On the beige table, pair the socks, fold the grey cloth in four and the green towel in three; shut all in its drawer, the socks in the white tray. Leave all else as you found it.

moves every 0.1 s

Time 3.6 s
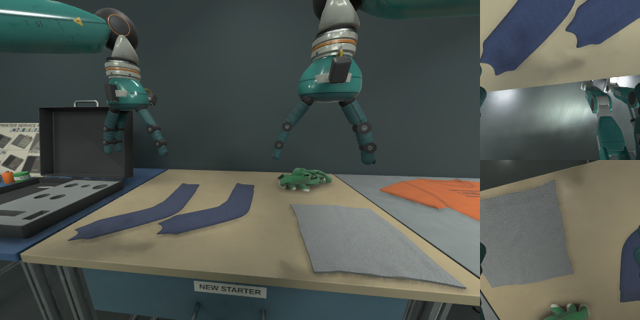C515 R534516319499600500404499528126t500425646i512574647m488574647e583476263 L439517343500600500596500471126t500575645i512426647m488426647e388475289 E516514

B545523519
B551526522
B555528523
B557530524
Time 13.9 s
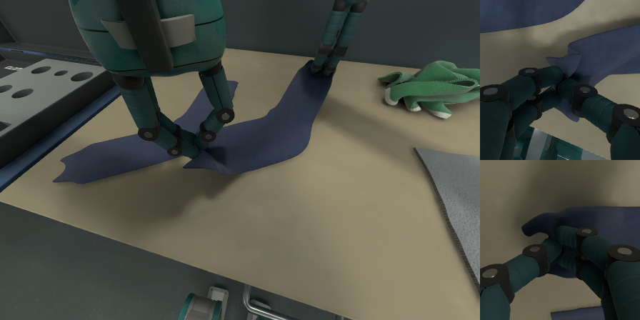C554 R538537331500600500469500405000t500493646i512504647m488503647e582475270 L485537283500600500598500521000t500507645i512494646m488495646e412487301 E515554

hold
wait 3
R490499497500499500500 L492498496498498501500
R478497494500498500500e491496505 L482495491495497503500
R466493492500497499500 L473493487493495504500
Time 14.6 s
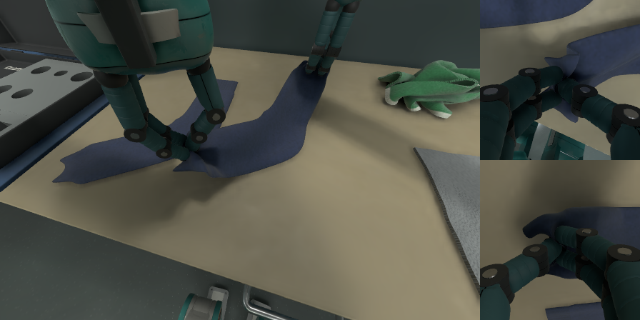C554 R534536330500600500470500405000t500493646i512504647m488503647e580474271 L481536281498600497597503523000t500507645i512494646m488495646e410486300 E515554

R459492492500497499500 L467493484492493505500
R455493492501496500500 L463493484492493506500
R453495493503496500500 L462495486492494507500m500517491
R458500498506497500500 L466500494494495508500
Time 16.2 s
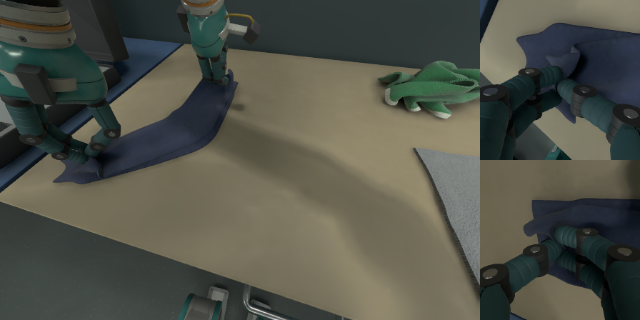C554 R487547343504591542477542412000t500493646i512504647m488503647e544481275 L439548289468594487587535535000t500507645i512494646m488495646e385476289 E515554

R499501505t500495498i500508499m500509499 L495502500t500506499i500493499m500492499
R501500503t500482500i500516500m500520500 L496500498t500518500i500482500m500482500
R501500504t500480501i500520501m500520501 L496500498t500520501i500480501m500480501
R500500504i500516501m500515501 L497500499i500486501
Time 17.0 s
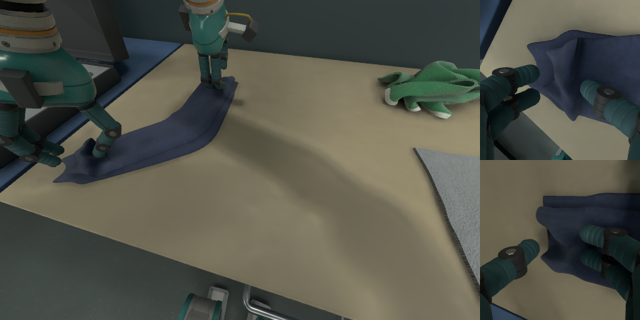C554 R487548346504591542477542412034t500473645i512525647m488525647e541480275 L436548289468594487587535535034t500526645i512475646m488475646e382475287 E515554

R500500501 L499500500
hold
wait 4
R501499500
hold
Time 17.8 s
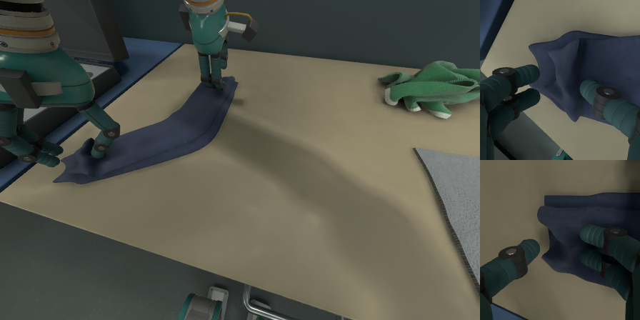C554 R487547346504591542478542412034t500474645i512525647m488525647e541480275 L436548289468594487587535535034t500526645i512475646m488475646e382475287 E515554

hold
hold
R501492504 L496493499
R504484507 L493486497501500499500t500505500i500495500m500495500
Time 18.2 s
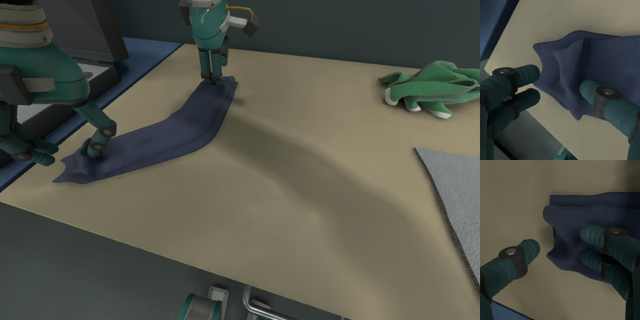C554 R488545348504591542478542412034t500474645i512525647m488525647e542480275 L435546288468594487587534535034t500526645i512475646m488475646e381474287 E515554

R515482502498500500500 L493483497502500494500t500513500i500487500m500487500
R526486493496500500500 L495485498502499488500
R537489485495500500500e545493503 L499488499502499481500
R543492480494501501500e551494499 L503491501503499477500
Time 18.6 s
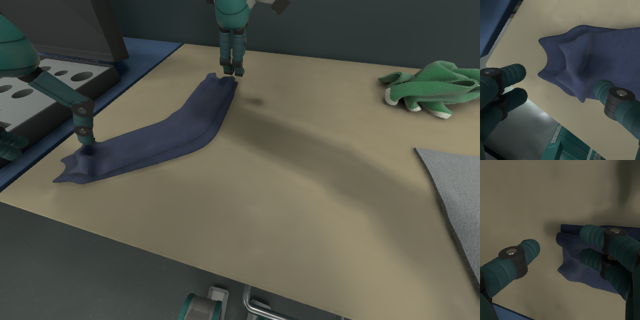C554 R500539344503593537477537410034t500474645i512525647m488525647e554476276 L434540288489599490592514536059t500539645i512463646m488463646e372463278 E515554

R546492478493501501500 L503493501504499479500
R546492477493500500500 L502495502503499483500
R545493477493500500500 L501498501501500490500
R545493478493500501500
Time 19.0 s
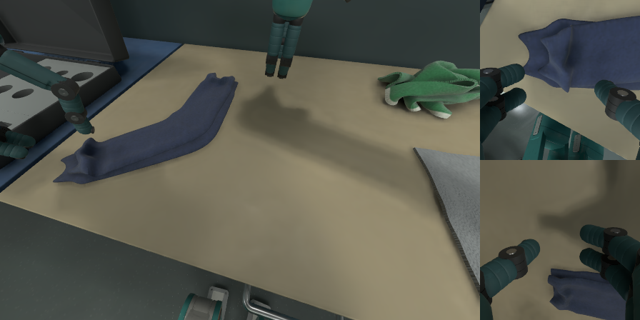C554 R520535334503596529476528407034t500474645i512525647m488525647e575474273 L435538288510599493593493537060t500539645i512462646m488462646e365453267 E515554

R545492478493500501500
R546492478493501500500 L500500500
R545492478493501500500
R545492478493500501500
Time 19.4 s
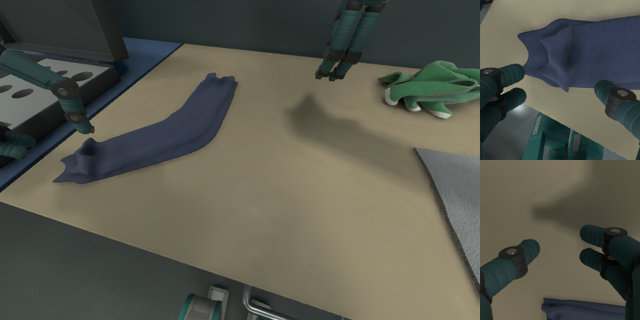C554 R540532324502598519476519405034t500474645i512525647m488525647e593472265 L435538288510599493593493537060t500539645i512462646m488462646e365452267 E515554

R545492478493500501500
R545492478493500500500
R545492478493500500500
R545492478493500500500
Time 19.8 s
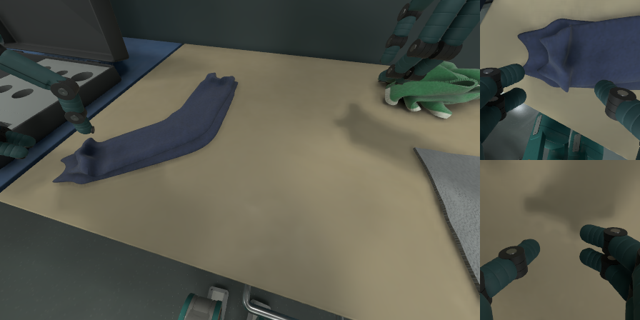C554 R560528314501600510476510403034t500474645i512525647m488525647e607469254 L435538288510599493593493537060t500539645i512462646m488462646e365452267 E515554

R544493479493501501500
R541493480493501501500e521488476
R534494484495500500500
R525495488496500500500
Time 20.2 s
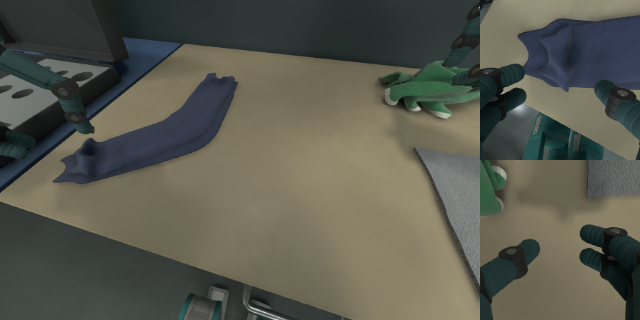C554 R576525305500600501475501403034t500474645i512525647m488525647e617464243 L435538288510599493593493537060t500539645i512462646m488462646e364452267 E515554

R513498493
R504499498
hold
hold
L499510500505499500500
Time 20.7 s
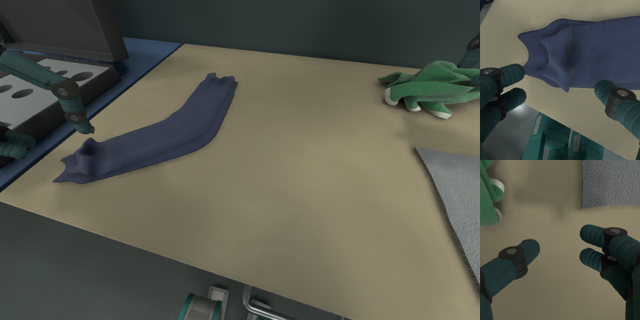C554 R578525304500600500475500403034t500474645i512525647m488525647e618463241 L435538288510599493593494537060t500539645i512462646m488462646e365452267 E515554

L497520500508498500500
L497522499507498500500
L498521499505499500500
L500520500
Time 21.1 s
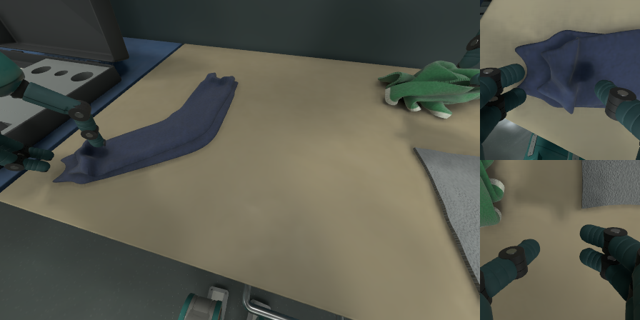C554 R578525304500600500475500403034t500474645i512525647m488525647e618463241 L434547288510599503592490539060t500539645i512462646m488462646e364457266 E515554

L500517500t500496500i500504500m500504500
L501511501t500495500i500505500m500505500
L502505501
Lt500495501i500505501m500504501
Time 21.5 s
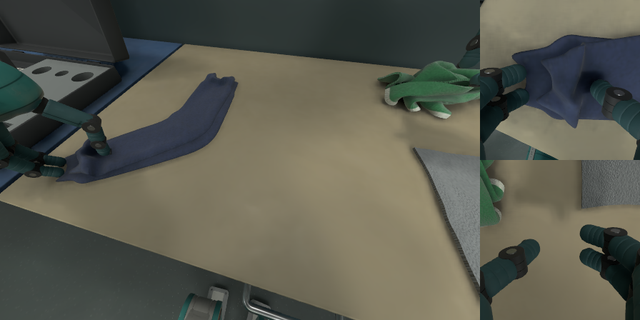C554 R578525304500600500475500403034t500474645i512525647m488525647e618464241 L434551289509600503592491539053t500535645i512464646m488466646e364461267 E515554

L503504502t500495501m500504501
L505505502t500495500m500504501
L505505502t500494500m500504501
L504505502t500494500m500504501
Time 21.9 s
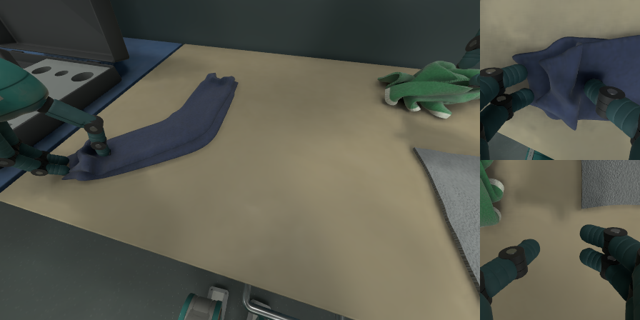C554 R578525304500600500475500403034t500474645i512525647m488525647e618464241 L435551289508600503592491539045t500529646i512464646m488470646e365462268 E515554

L504505502t500494500m500504501
L504505502t500494499i500500501m500504500
L504505502t500494499m500505500
L504505502t500495500m500505500
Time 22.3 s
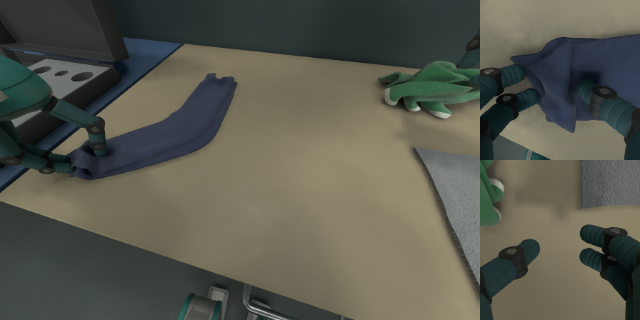C554 R578525304500600500475500403034t500474645i512525647m488525647e618464241 L436551290508600503592491539036t500522645i512463646m488475646e365463269 E515554

R500500501 L504506502t500496500i500500501
L504506502t500496500m500504500
L504506502t500495500i500500501m500504500
L504506502m500504500
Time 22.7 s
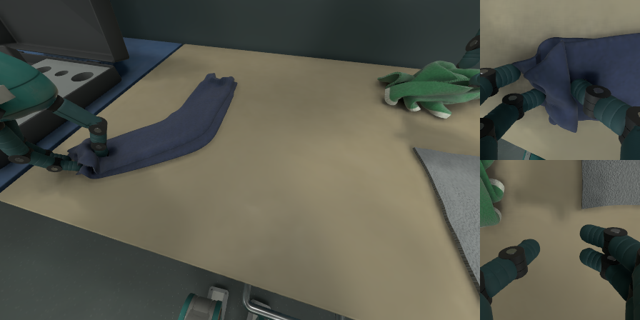C554 R578525304500600500475500403034t500474645i512525647m488525647e618464241 L437551290508600504592492539031t500517645i512458646m488480646e366464270 E515554

L504506501t500495500i500501501m500504500
L504506501t500495500i500501501m500504500
L504506501t500495500i500501501m500504500
L503506501t500495500i500502501m500504500
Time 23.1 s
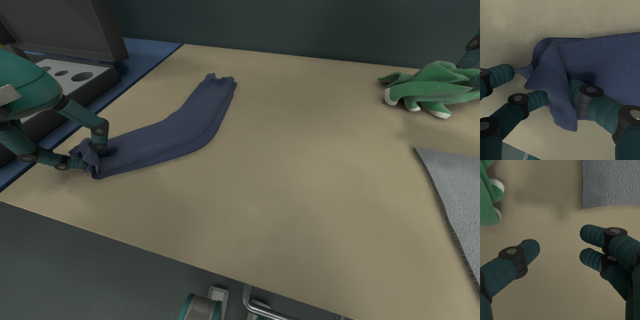C554 R578525304500600500475500403034t500474645i512525647m488525647e618464241 L439551290508600504592492539026t500512646i512454645m488484646e366465271 E515554

L503506501t500495500i500502501m500504500
L503506501t500495500m500504500
L503506501t500495500i500503502m500505500
L502507501t500495500i500503502m500505500
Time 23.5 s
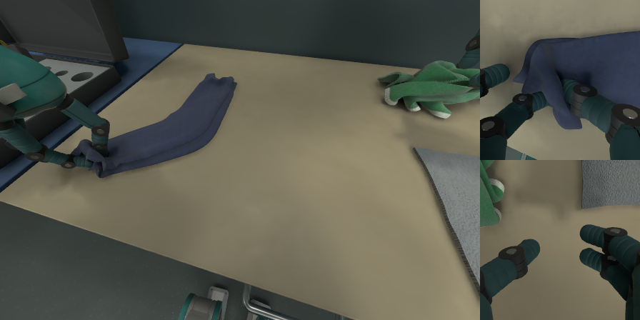C554 R578525304500600500475500403034t500474645i512525647m488525647e618464241 L440551291508600504592491539021t500507646i512450645m488488647e367466272 E515554

Lt500495500i500503502m500505500
Lt500500499m500506500
L500506500500500498500t500498499i500503501m500503499
L503500503500499498500t500490495i500510501m500508496
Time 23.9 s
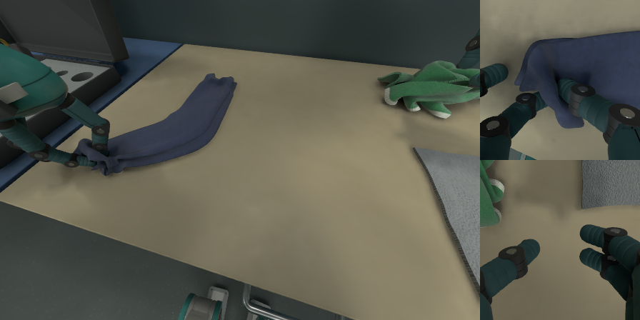C554 R578525304500600500475500403034t500474645i512525647m488525647e618464241 L440551291508600504592491539020t500506646i512449645m488489648e367466272 E515554

L506493507500497498500t500482491i500517501m500514493
L509483510500496499500t500477487i500521500m500519491
L510476511500495499500i500515499m500521491
L509478510500495500500t500480488i500510498m500523490e505491508
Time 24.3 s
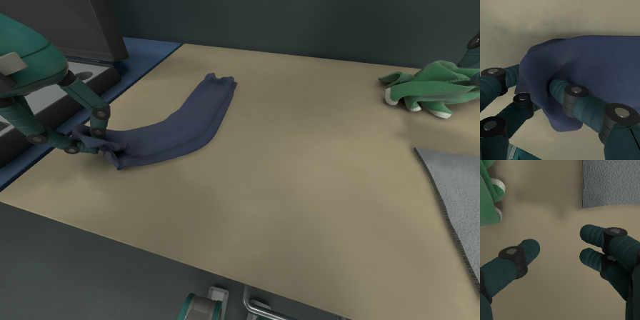C554 R578525304500600500475500403034t500474645i512525647m488525647e618463241 L443545295509600504589490544004t500499644i512468646m488487648e369465274 E515554

L507483508500496500500i500506499m500525490
L504491504i500504499
Lm500527489
L500500500i500503500
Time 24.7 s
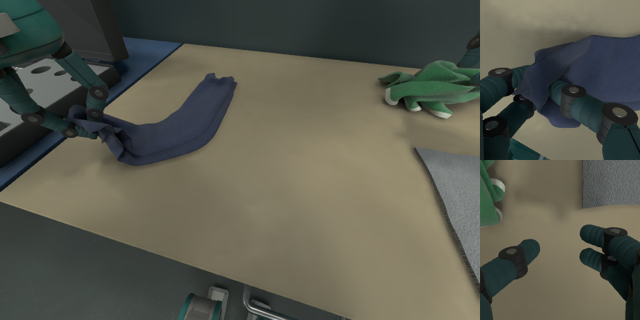C554 R578525304500600500475500403034t500474645i512525647m488525647e618463241 L445540297509600504588490547000t500497643i512473645m488487649e370463276 E515554

hold
L501499501499499500500m500527488
L507493507499495500500i500502499
L513486515499491501500m500528488
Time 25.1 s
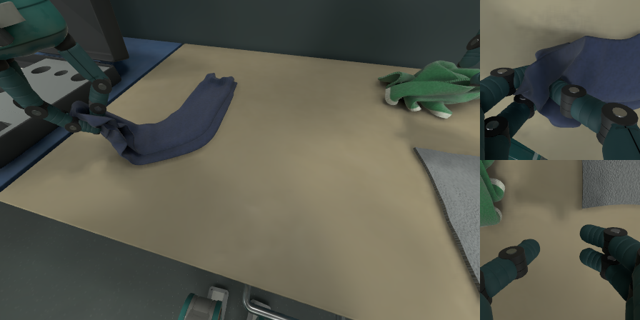C554 R578525304500600500475500403034t500474645i512525647m488525647e618463241 L447538299508600504585491551000t500497643i512475645m488487649e371463277 E515554

L519479522499488501500
L523475526499485501500
L526476529499483501500
L527480530498483501500
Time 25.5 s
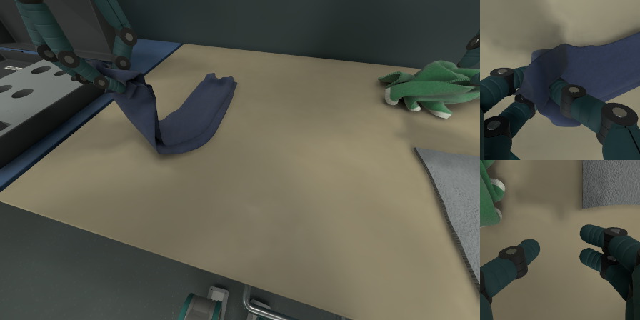C554 R578525304500600500475500403034t500474645i512525647m488525647e618463241 L457528310506600504571493570000t500497643i512475644m488487649e380465287 E515554

L527489531498483502500
L527497531499483502500
L526507530499483501500
L524513528499484501500
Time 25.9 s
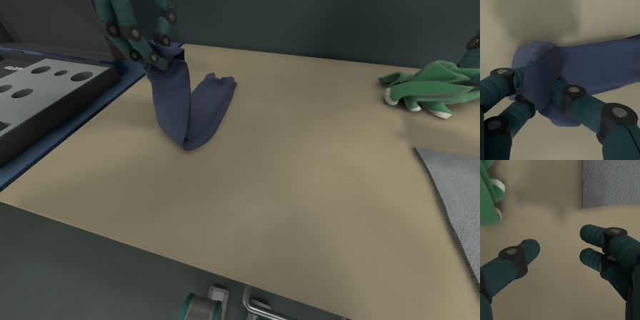C554 R578525304500600500475500403034t500474645i512525647m488525647e618463241 L469528324503600501551497586000t500497643i512475644m488487650e394470297 E515554

L523517527499485501500
L522518526500486501500
L520519523500487501500
L516519519500489501500
